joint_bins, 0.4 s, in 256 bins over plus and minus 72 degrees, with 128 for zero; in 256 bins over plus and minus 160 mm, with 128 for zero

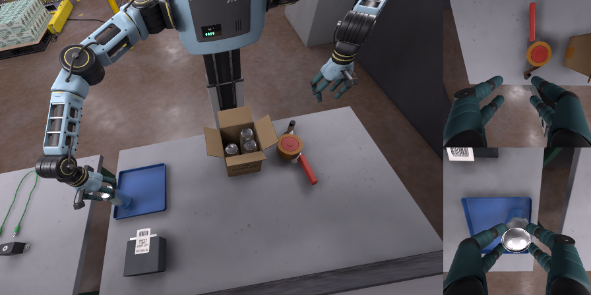R joints 86 54 -116 45 -70 68 -103, 523 -535 160, 0 0 -100, 0 -100 0, 30, tips 19 -24 131, 19 22 131, -19 24 131, -19 -27 131. L joints 113 81 -114 127 -88 87 -45, 374 307 291, 0 0 -100, 0 -100 0, 43, tips 19 29 131, 19 -30 131, -19 -30 131, -19 30 131. Torso joints 873. Base. Camera 839 -77 817, -53 -1 -85, 16 98 -11

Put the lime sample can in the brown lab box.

130 129 128 130 127 129 129 29 128 131 127 128 124 125 128 124 124 128 131 125 128 128 128 128 128 128 128 98 128 128 128 128 128 128 128 128 128 128 128 128 128 128 128 128
